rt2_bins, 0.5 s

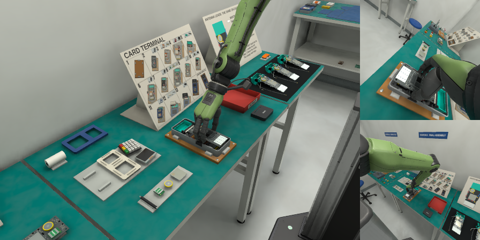R 220 -510 872, -2 0 -100, 99 -11 -2, 55, tips 15 12 125, 23 82 125, 6 82 125, -10 43 56. Base. Camera 898 -182 1443, -69 -45 -57, -54 84 0

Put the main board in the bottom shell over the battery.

0 128 128 128 128 128 128 89 127 113 130 129 138 129 128 136 130 128 128 128 128 128 128
